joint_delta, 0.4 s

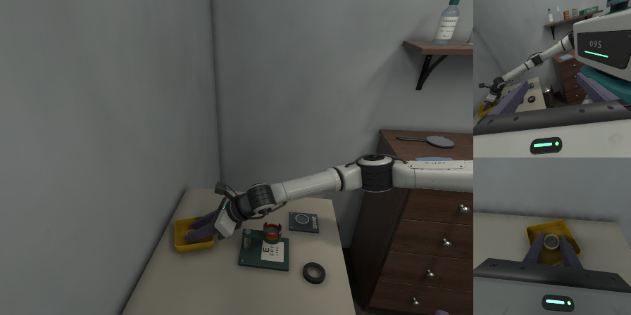R joints 69 33 -73 51 -140 41 44, 791 -367 843, 76 -15 -64, -20 -98 0, 41. L joints 43 33 -14 112 -55 88 -44, 337 58 1120, -31 -93 -22, -94 33 -8, 128. Torso joints 315. Camera 614 218 1448, 6 -86 -51, -100 -6 -2

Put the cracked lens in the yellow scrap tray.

R502496500494504506500515 L500500500499500500500500
